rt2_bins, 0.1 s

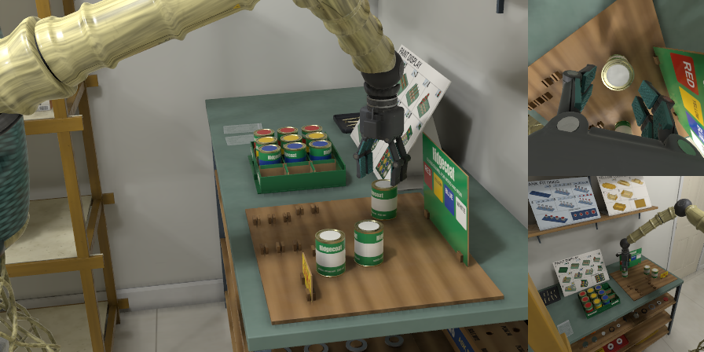R 839 -362 968, 0 0 -100, 22 -97 0, 71. Base. Camera -255 -1405 1574, 55 74 -37, 79 -61 -5

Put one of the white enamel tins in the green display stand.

0 128 128 121 128 128 128 93 128 128 128
